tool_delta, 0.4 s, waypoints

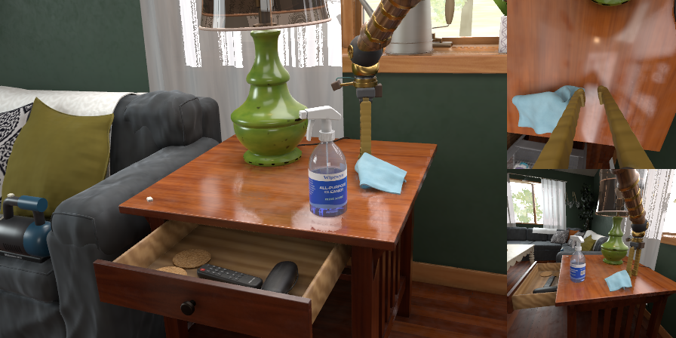R 306 532 1575, 0 100 -1, 15 1 99, 35. Camera 1188, -2 33 94, 100 7 0

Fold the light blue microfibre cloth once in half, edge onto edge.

R511554500499500483499
